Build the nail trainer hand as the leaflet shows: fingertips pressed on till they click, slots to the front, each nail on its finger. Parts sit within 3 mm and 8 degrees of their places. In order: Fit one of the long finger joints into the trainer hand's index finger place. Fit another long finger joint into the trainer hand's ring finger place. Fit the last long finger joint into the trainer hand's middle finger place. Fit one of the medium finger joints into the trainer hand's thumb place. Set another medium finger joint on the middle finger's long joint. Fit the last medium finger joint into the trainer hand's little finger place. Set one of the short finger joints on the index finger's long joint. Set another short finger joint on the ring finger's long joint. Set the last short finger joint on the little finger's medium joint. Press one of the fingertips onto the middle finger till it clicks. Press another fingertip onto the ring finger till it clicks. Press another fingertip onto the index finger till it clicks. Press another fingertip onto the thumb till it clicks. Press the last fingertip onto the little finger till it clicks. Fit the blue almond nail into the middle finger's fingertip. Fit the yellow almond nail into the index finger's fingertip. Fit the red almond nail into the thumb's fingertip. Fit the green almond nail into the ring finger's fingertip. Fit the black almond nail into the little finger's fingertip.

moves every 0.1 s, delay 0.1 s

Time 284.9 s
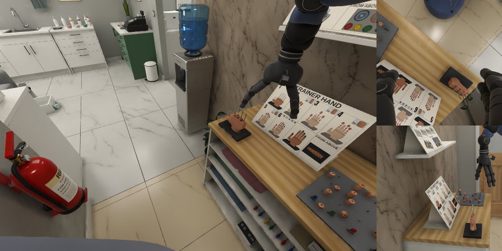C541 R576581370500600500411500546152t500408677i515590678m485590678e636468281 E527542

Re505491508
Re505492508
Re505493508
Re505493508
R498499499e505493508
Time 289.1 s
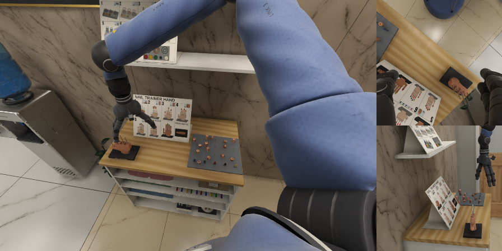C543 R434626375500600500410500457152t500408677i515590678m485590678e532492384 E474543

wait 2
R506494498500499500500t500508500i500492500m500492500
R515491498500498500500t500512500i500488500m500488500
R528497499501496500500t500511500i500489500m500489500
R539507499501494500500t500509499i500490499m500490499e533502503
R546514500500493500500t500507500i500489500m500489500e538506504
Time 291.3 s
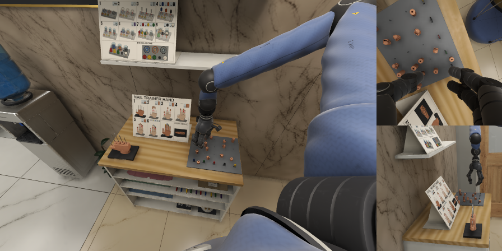C543 R521655386500600504440503420043t500460677i515526678m485526678e616517376 E474543

R546518516501492499500t500513500e550536475
R545518518502493499500t500510496i500491497m500491497e551547472
R546518519502493499500t500505500i500499500m500499500e546549470
R547518522502492499500t500501500e541544469
R545518524501492499500i500504501m500504501e532531473
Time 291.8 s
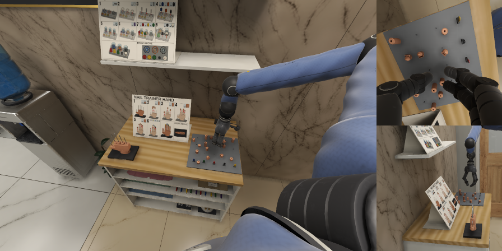C543 R547666396499600505452504412018t500477675i515518677m485518677e641537362 E474543

R544518526501492499500
R540517527502493499500
R535514527502493499500
R528505522502494499500
R519495517502496499500
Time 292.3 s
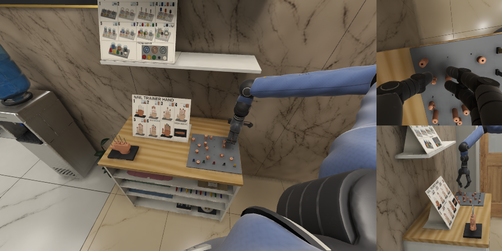C543 R571677412500600506466505406023t500477676i515522678m485522678e654548351 E474543

R513496513502497499500e505505495
R511504510501498499500
R507506505
hold
hold
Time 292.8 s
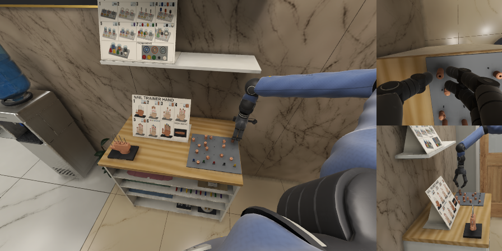C543 R577678418500600507470507405023t500477676i515522678m485522678e655550350 E474543

hold
hold
hold
R499498499
R497497499
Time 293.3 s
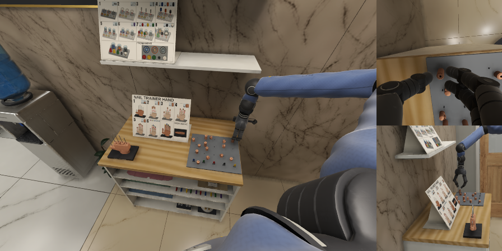C543 R577678418500600507470507405023t500477676i515522678m485522678e655550349 E474543

hold
R499497498
hold
hold
hold
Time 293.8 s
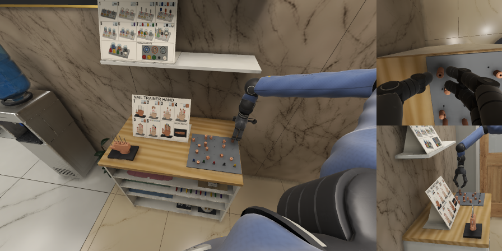C543 R577677418500600507470507405023t500477676i515522678m485522678e655549350 E474543

R499498499
Re501506499
Re502511497
R500498498e504515496
Re503514496
Re502515497
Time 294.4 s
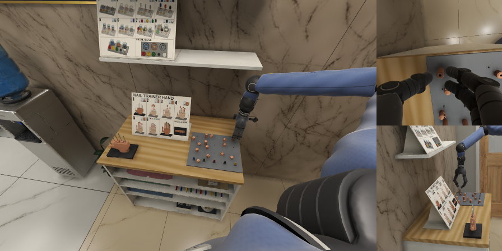C543 R577672418500600508470507405023t500477676i515522678m485522678e656550348 E474543

Re502518497
R499498499e502517498
Re501512498
hold
R499499499e500507500
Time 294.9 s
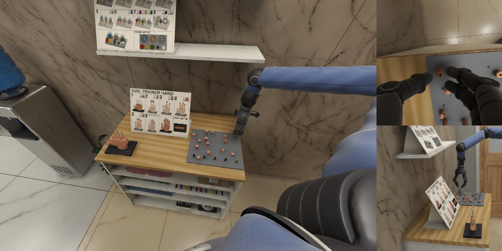C543 R577664418500600507470507405023t500477676i515522678m485522678e657548347 E474543

hold
hold
hold
hold
R494493500501500500500
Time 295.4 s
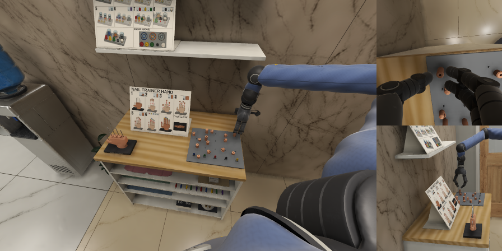C543 R577662418500600507470507405023t500477676i515522678m485522678e657547347 E474543

R487490500502500500500
R481496501501500500500
R477505502498500500500
R467505504
R458502505
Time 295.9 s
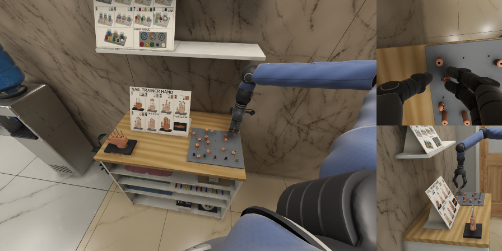C543 R566662420500600507470506405023t500477676i515522678m485522678e650545355 E474543

R451499506e467491532
R448498506499501501500e463490533
R448497506e461493532
R453497505e465496527
R464493503502500500500e475496518
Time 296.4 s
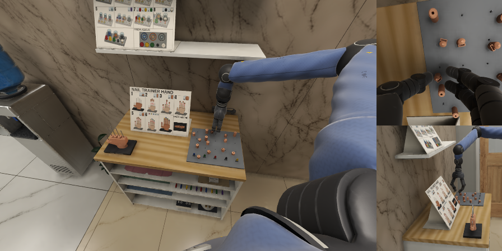C543 R540663423500600506469505405023t500477676i515522678m485522678e630541372 E474543

R474491502e484496511
R481496501e486498509
R485504501498500501500
R491505501
hold
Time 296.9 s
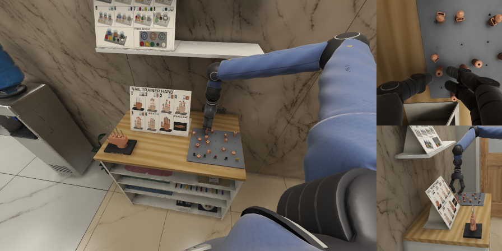C543 R530662425500600505469505405023t500477676i515522678m485522678e622539377 E474543

hold
R500498498
hold
hold
R499499499500505500500
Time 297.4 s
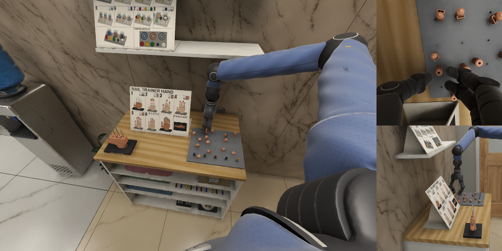C543 R530662424499600505469505405023t500477676i515522678m485522678e622539377 E474543

R500498499500511501500
R500498499501519501500
R500498498501527502500
R500498498501531503500e504506498
R500498498501532503500
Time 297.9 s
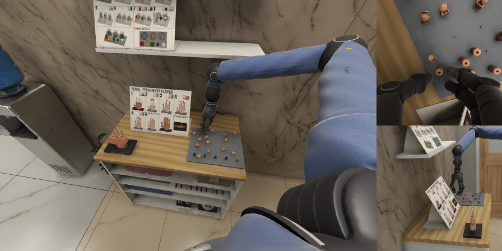C543 R530662424498600507435504424023t500477676i515522678m485522678e624541376 E474543

R500498499501532503500
R500499499500532503500e503504498
R500498499499533503500
R500498498499533503500
R500497499500532503500
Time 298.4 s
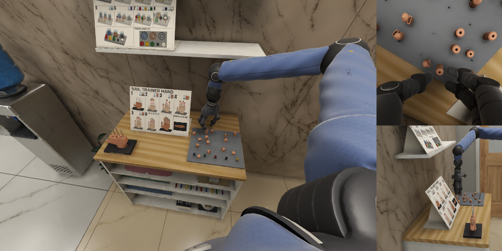C543 R530661425497600508403499475023t500477676i515522678m485522678e625543375 E474543

R500498498499532503500e504503498
R500498499499533504500
R500498499499533503500
R500498499499532503500
R499498499499531503500
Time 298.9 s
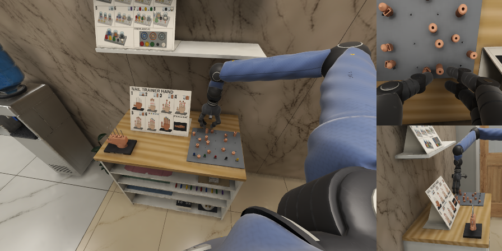C543 R530661425496600508407494535023t500477676i515522678m485522678e627545374 E474543

R500499499499526503500e503503498
R500501499499520502500
R500506499498511502500
R500510498496504501500
R500507499
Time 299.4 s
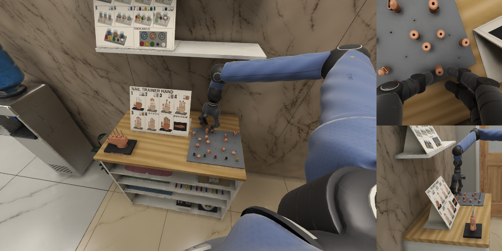C543 R530664425495600506422492562023t500477676i515522678m485522678e627546374 E474543

hold
hold
hold
hold
R500505498
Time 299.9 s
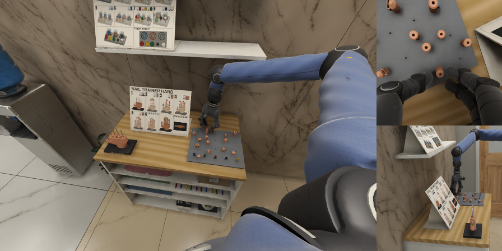C543 R530665425495600504422493562023t500477676i515522678m485522678e627547375 E474543

R500511498
R499513499
R499510499
R499505498
hold
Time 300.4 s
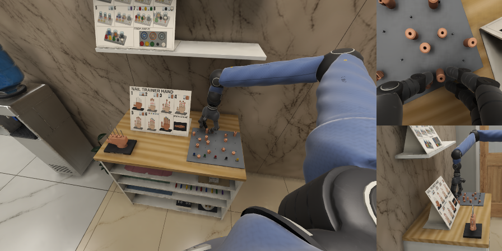C543 R530671424495600504422493562023t500477676i515522678m485522678e626549375 E474543

hold
Rt500504500i500496500m500496500
Ri500495500m500495500
R500499499t500504500i500495500m500495500
Rt500504500i500495500m500495500
Rt500504500i500495500m500495500
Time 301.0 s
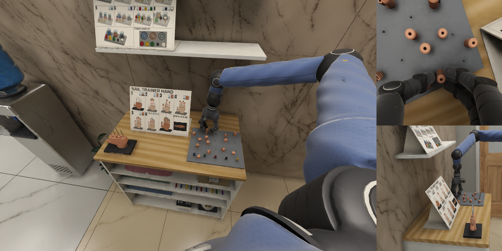C543 R530671425495600504422493562014t500481676i515517678m485517678e626549375 E474543

Rt500504500i500495500m500495500
Rt500504500i500495500m500495500
Rt500499500i500499500m500499500
Rt500503499i500498499m500497499
Rt500507497i500495497m500495497
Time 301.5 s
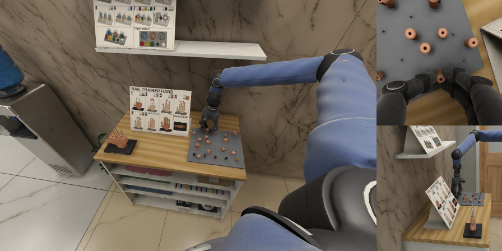C543 R530671425495600504422493562007t500483677i515513679m485513679e626549375 E474543

Rt500509496i500494497m500494497
R499495499
R499491499t500508497i500494498m500494498
R499490498e502496499
R500491498e502496499
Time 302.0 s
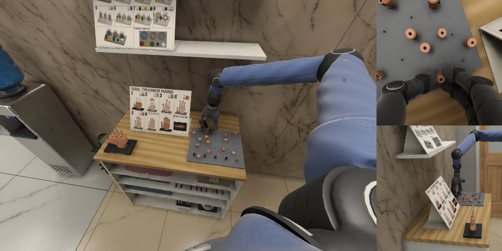C543 R530669425495600504422493562004t500485676i515512678m485512678e626549375 E474543

R500494499e500498500
hold
hold
R499498499
R498497498
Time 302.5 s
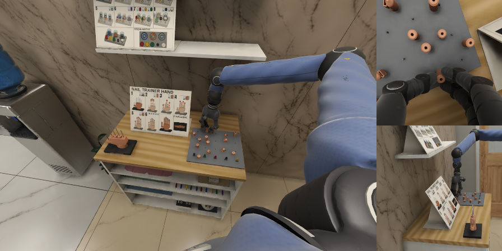C543 R530668425495600504422493562004t500485676i515512678m485512678e626548375 E474543

R494493495500498500500
R488488491500495500500
R476485483500489499500
R464483476500484499500
R456483474500482499500e473490516
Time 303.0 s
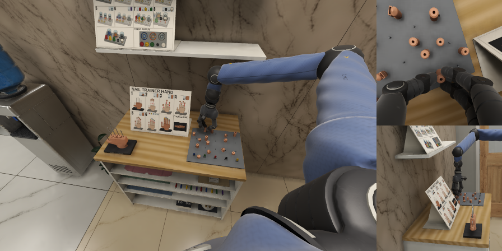C543 R525664421494600504417493555004t500485676i515512678m485512678e623547377 E474543

R453482476500481499500e467488518
R452482479500481499500e465488518
R451482480499481499500e462487518
R451482482499481499500e457476517
R450482484500481500500e455474515
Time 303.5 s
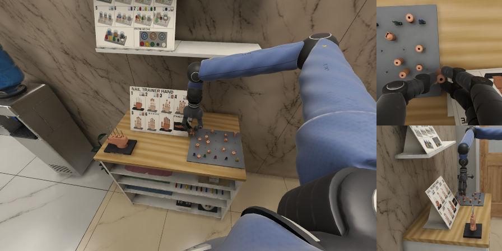C543 R501655409495600502403495523004t500485676i515512678m485512678e605540386 E474543

R450482485500481500500
R450483486499481499500
R449483488499481499500e453488511
R448482490500481500500e453488509
R448481491500481501500e454490507
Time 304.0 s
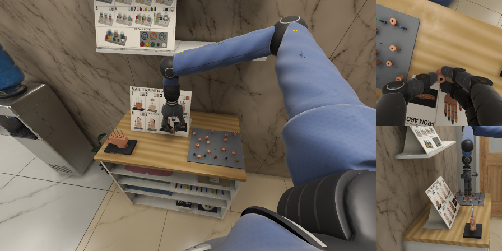C543 R474647401497600500401497488004t500485676i515512678m485512678e579529393 E474543

R449482491499481501500e451480503
R449483492500481500500e447471499
R449482494500481500500e447476497
R448482495500481500500e450485497
R448482496500481501500e452490496
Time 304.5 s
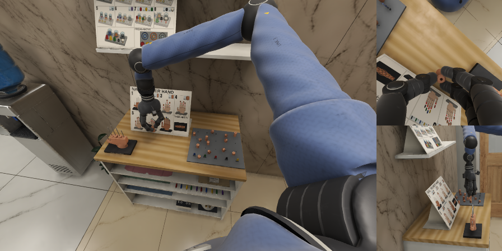C543 R447638398497600498412496453004t500485676i515512678m485512678e551517394 E474543

R448482496500481501500e452489494
R449482497500481501500
R448482497500481501500
R448482497500481501500
R448482498500481501500
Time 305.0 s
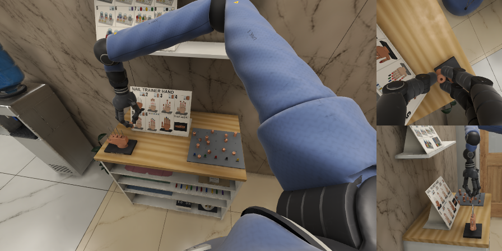C543 R416628396497600496436495423004t500485676i515512678m485512678e520510389 E474543

R449483499500481501500e448490482
R452486500500483501500
R456488500501484501500
R468497500501488501500
R480505499501493501500
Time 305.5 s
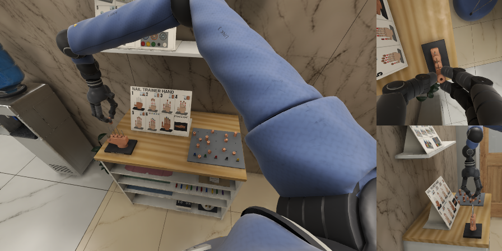C543 R391621396498600494465494407004t500485676i515512678m485512678e496506379 E474543

R492506499500497501500
hold
hold
hold
R499499498
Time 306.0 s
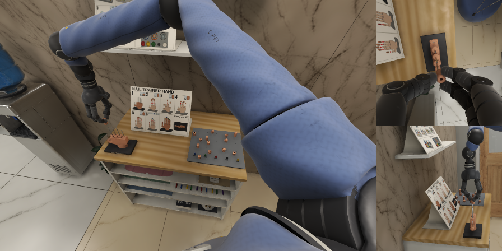C543 R388623396498600494469493405004t500485676i515512678m485512678e494507379 E474543

hold
hold
R500500498
hold
hold
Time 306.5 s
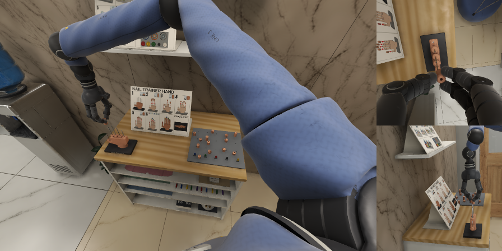C543 R388623396498600494468493405004t500485676i515512678m485512678e494507379 E474543

hold
R499503500
R498508502500500499500
R498512501
R499512500
R500509498
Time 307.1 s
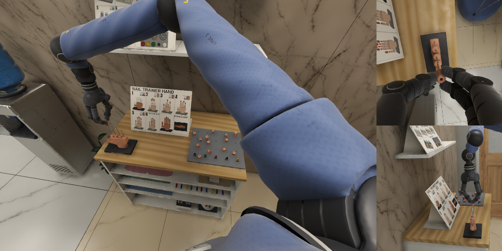C543 R387627397499600494468493405004t500485676i515512678m485512678e492510379 E474543

R500505498
R500503498
R500503499
hold
hold
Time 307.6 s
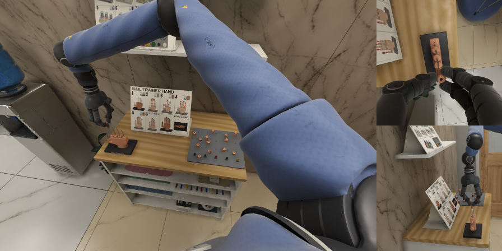C543 R387631397499600494468494405004t500485676i515512678m485512678e492512380 E474543

hold
hold
R500499498
hold
R500499498
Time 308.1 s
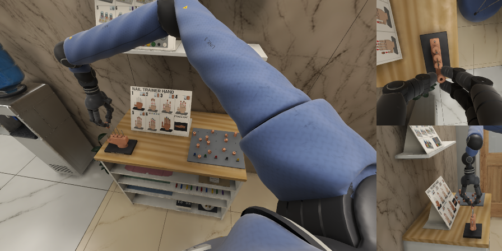C543 R388631397498600494468494405004t500485676i515512678m485512678e492512380 E474543

hold
hold
R500508498
R500518498
R500527498e493517502
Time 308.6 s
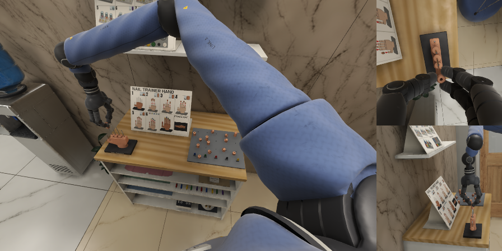C543 R388633397499600494468494405004t500485676i515512678m485512678e492515381 E474543

R500529498
R500525497
R500517497t500506498i500495498m500496498
Rt500502499i500499499m500499499
R500501497t500499500i500501500m500501500
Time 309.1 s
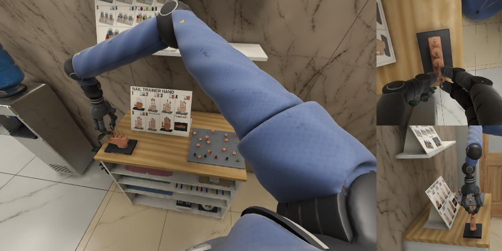C543 R388646397499600494468493405004t500485676i515512678m485512678e491521381 E474543

Rt500498500i500503500m500502500
R500499498t500497500i500504500m500504500
Rt500497499i500504500m500504500
hold
Rt500499500i500503500m500503500
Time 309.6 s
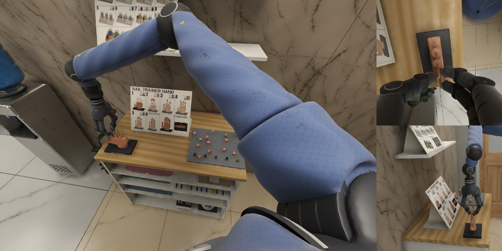C543 R388646397499600494468494405013t500481676i515516678m485516678e490521382 E474543

hold
hold
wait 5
R500490499t500497500i500503500m500503500
R501481499
R504469499500501500500
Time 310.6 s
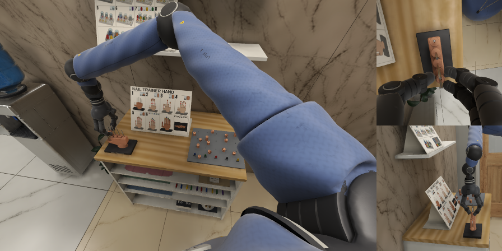C543 R388644397498600494468494405019t500479676i515520678m485520678e491519381 E474543

R511463500500503500500
R526467501500506500500
R540478502500510499500e538487511
R549494503500512499500e545495514
R551506503500513500500e548503516
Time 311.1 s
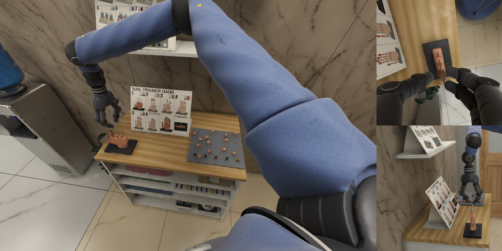C543 R401630398498600495458494409022t500477676i515521678m485521678e509510386 E474543

R553512503500513500500
R552512503500513499500
R552513502500513499500
R553513502500513499500e550511509
R554513502500513500500e551511507
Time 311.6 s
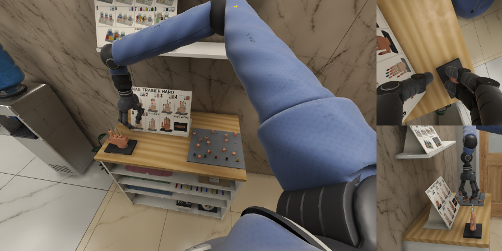C543 R429637401497600496437495422022t500477676i515521678m485521678e537515393 E474543

R553513502500513500500e550511505
R553513503500513500500e549512503
R553514503499513499500e549513501
R553513503499513499500e550514499
R552513503500512500500e550512496
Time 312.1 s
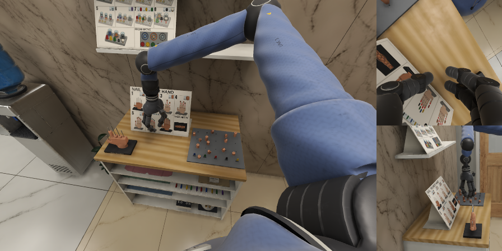C543 R455644403495600497422495438022t500477676i515521678m485521678e560519394 E474543

R552512502500512500500
R553512502500513500500
R553513503500513500500
R553513503500513500500e549513488
R553513503500513499500e548511486
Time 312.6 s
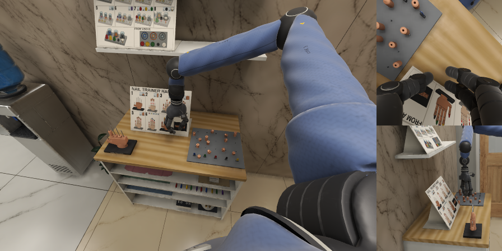C543 R486652406494600498408494461022t500477676i515521678m485521678e593527389 E474543

R552512503500513499500e548513484
R553513503500513500500e548515481
R552512503500513500500e549515479
R552513503500513500500e545515478
R548512503500512500500e541514478
